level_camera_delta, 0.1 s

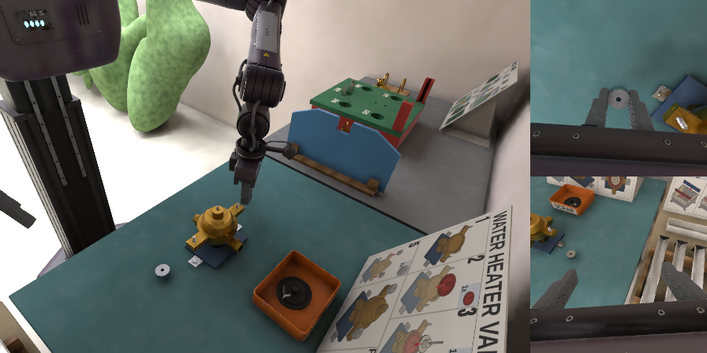R -327 354 254, 77 60 -20, -20 -6 -98, 110. L 9 501 570, 0 100 0, -16 0 -99, 25. Base. Camera 548, 7 61 79, 99 -11 0

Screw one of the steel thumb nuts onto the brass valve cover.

R500500500 L498480496500481500475 B500500500
